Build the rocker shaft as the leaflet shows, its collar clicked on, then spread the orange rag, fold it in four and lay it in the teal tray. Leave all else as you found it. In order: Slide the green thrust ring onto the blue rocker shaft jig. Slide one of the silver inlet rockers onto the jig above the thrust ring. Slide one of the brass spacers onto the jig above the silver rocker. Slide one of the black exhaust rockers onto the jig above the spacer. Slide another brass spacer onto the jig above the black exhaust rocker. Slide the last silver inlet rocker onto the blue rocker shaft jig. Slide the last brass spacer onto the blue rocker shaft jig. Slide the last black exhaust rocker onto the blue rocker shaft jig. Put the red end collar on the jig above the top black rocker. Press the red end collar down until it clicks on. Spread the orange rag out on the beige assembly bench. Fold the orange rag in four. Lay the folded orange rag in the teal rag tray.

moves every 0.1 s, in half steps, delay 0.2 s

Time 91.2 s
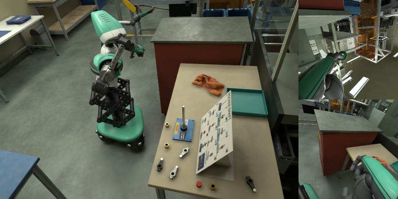C541 R456690594482594529585500552029t516517607i516578608m506543574r490540566l478539560e398696521 L473667805522421558405469493096t515536606i522370607m504370608r487369605l470376584e356685765

B503439500
B503436500
B503435499
Lm521502497 B502433499
B502432499
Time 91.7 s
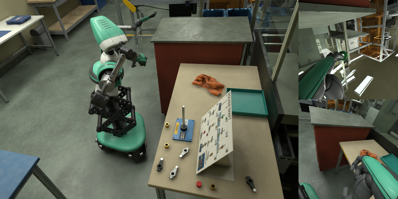C541 R461690562482594529585500552029t516517607i516578608m506543574r490540566l478539560e402696490 L478667773522421558405468493096t515536606i522370607m504370608r487369605l470376584e361685734

B503431499
B503430499
Lm522500498 B503430500
B503430500
B503430499
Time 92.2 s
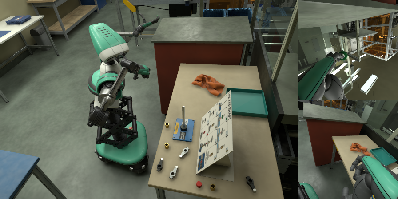C541 R466690526482594529586500552029t516517607i516578608m506543574r490540566l478539560e407696454 L484667736522421558405468493096t515536606i522370607m504371608r487369605l470376584e367685699

B502430499
B502430499
B503431499
Lm522500498 B503433499
B503434500
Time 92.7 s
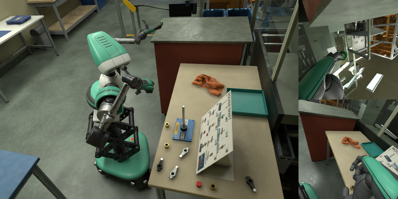C541 R471690489482594529586500552029t516517607i516578608m506543574r490540566l478539560e412696417 L490667699522421558405469493096t515536606i522370607m504370608r487369605l470376584e373685662

B502436500
B502438499
B502440499
B503442500
B502445500
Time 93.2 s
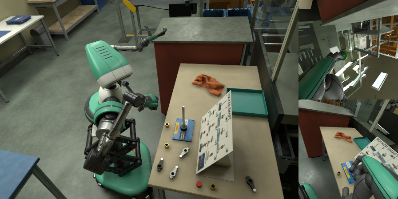C541 R476690455483594529586500551029t516517607i516578608m506543574r490540566l478539560e417696383 L495667665522421558405469494096t515536606i522370607m504369608r487369605l470376584e378685628

B502448499
B502451499
Lm522501497 B502454499
B502457500
B502461500
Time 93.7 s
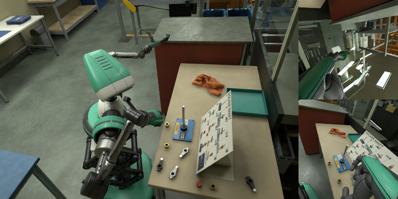C541 R480690427483594529586500551029t516517607i516578608m506543574r490540566l478539560e421696354 L499667638522421557405469494096t515536606i522370607m504369608r487369605l470376584e382685599

B501464500
B501468499
B501473500
B501477500
B501481500
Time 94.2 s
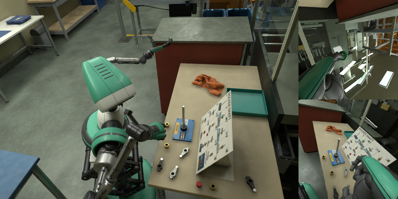C541 R483690407483594529586500551029t516517607i516578608m506543574r490540566l478539560e424696334 L502667618522421557405469494096t515536606i522370607m504370608r487369605l470376584e385685579

B501485499
B500489500
B500493500
Li478506500
hold
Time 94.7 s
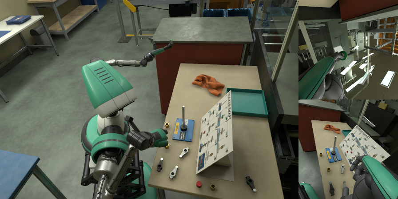C541 R484690399483594529586500551029t516517607i516578608m506543574r490540566l478539560e425696325 L503667610522421557405468494096t515536606i522370607m504370608r487369605l470376584e387685570

Lm522501498
hold
hold
hold
hold
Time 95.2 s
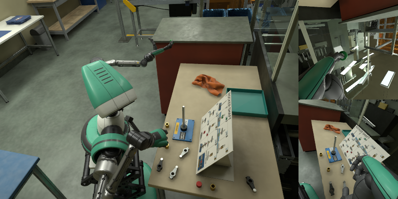C541 R484690399483594529586500551029t516517607i516578608m506543574r490540566l478539560e425696324 L504667610522421558405469494096t515536606i522370607m504370608r487369605l470376584e387685569

hold
L504506498498500499500
L512512494496500499500
L523522488493500499500i478506499
L534532481491500498500
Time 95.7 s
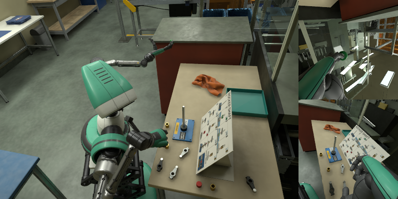C541 R484690399483594529586500551029t516517607i516578608m506543574r490540566l478539560e425696324 L504668610522422558405469494096t515536606i522370607m504370608r487369605l470376584e387685570

L545542473487498497500
L553548466481496498500
L557552459476496498500
L558552454470496499500
L552550452468494502500
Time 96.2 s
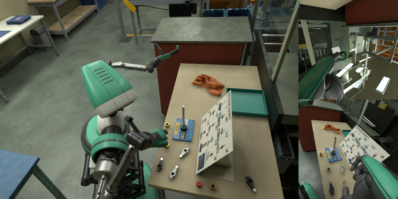C541 R484690399483594529586500551029t516517607i516578608m506543574r490540566l478539560e425696324 L515678604520429568405470496096t515536606i522370607m504370608r487369605l470376584e398691575

L545548454467494506500
L537544458467494506500m522500497
L530540460465492508500
L525538463467492509500
L522538466468492510500
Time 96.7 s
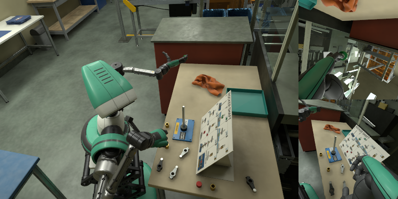C541 R484690399483594529586500551029t516517607i516578608m506543574r490540566l478539560e425696324 L527692592517453587406466500096t515536606i522370607m504370608r487369605l470376584e417704580

L518538468467492512500
L515536469466492514500
L512536469469492513500
L510536469469492513500
L507536469469492516500
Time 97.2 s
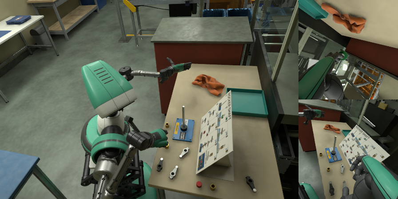C541 R484690399483594529586500551029t516517607i516578608m506543574r490540566l478539560e425696324 L531703584514483598410456505096t515536606i522370607m504370608r487369605l470376584e432714579

L507534469469492516500
L507534469469490516500e544510484
L505532468470490514500i479507499
L504530467470490514500
L504530467469490516500
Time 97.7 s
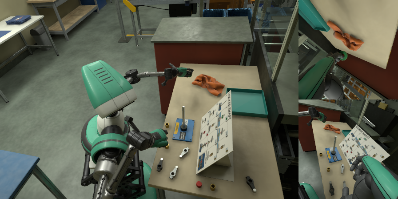C541 R484690399483594529586500551029t516517607i516578608m506543574r490540566l478539560e425696324 L533714576506512599417445512096t515536606i522370607m504370608r487369605l470376584e444719574

L502530466469490516500m522500498
L502528466470488514500i478506500
L502526466472488516500
L502526463471488517500
L502526460471488517500i478506500e527482486
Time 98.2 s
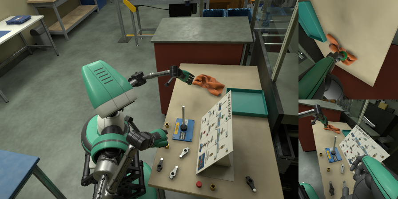C541 R484690399483594529586500551029t516517607i516578608m506543574r490540566l478539560e425696324 L533723567493538592424438520096t515536606i522371607m504369608r487369605l470376584e455722569

L500526462472486516500m522501497e519460495
L499524463472486516500e515458497
L500526462472486516500e519468492
L502524460472486516500e519476490
L502524460471486517500e523482485
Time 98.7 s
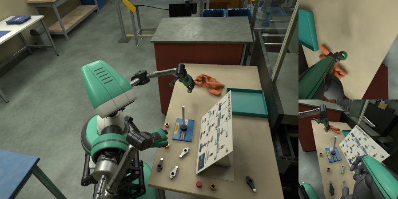C541 R484690399483594529586500551029t516517607i516578608m506543574r490540566l478539560e425696324 L533731556476557578432433528096t515536606i522370607m504370608r487369605l470376584e463717565

L500524459471484517500e520486485
L498524458473484517500e518492484
L497524459473486517500e518496484
L497524462476488517500e514500486
L497520472481490513500e512504489
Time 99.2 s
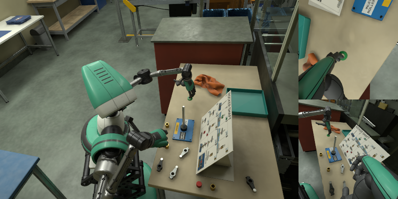C541 R484690399483594529586500551029t516517607i516578608m506543574r490540566l478539560e425696324 L532738544456569558439430536096t515536606i522370607m504370608r487369605l470376584e468712561

L498514480487492510500e509504492
L498506490
L500502497
L500498500498500499500
hold
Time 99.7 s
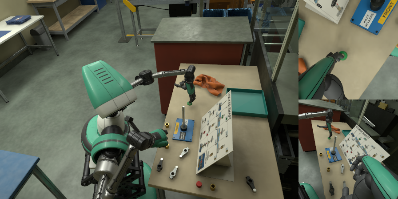C541 R484690399483594529586500551029t516517607i516578608m506543574r490540566l478539560e425696324 L531742538446570546443429541096t515536606i522370607m504370608r487369605l470376584e471712558

hold
hold
L500504500
L500508500e497494503
L500510500e496490505
L499510502e496492505
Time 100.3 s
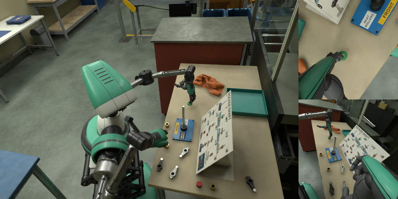C541 R484690399483594529586500551029t516517607i516578608m506543574r490540566l478539560e425696324 L531743538446571545443429542096t515536606i522370607m504370608r487369605l470376584e471713558

L500512500e497496503
L500510500e497494503
L498510499e497494503
L498510499e497494503
L500510500
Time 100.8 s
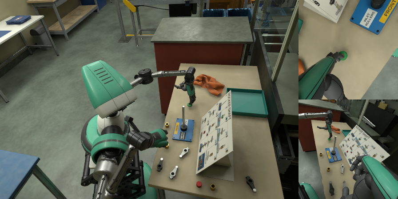C541 R484690399483594529586500551029t516517607i516578608m506543574r490540566l478539560e425696324 L531746538446571545443429542096t515536606i522370607m504370608r487369605l470376584e470711559

L500510500
L500508500
L499508502
L499506502
L500506500
